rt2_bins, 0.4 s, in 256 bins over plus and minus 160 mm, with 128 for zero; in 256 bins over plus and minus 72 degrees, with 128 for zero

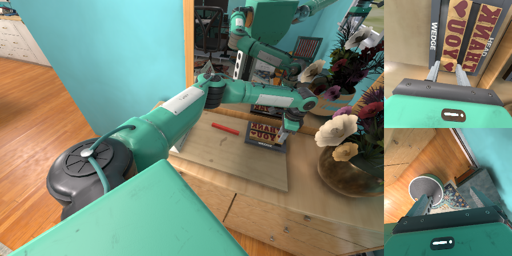R 374 -439 347, 0 0 -100, 1 -100 0, 110. L 759 188 72, 0 0 -100, 87 49 0, 41. Base. Head 50 44. Camera 120 75 618, 45 55 -70, 77 -64 0

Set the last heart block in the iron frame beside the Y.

0 128 128 128 128 128 128 0 129 129 119 128 128 128 183 128 128 128 128 128
